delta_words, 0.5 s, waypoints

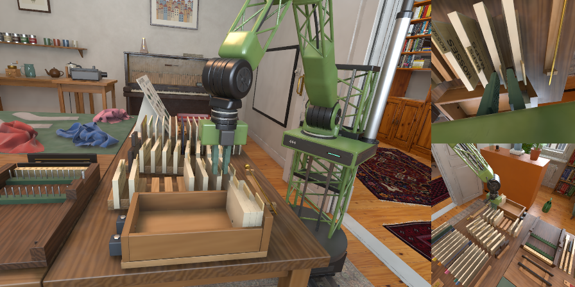R 29 266 557, 0 100 0, 97 0 23, 16. Base. Camera 346, 2 31 95, 100 -7 0

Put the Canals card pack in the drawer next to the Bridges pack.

R right 0 close 16
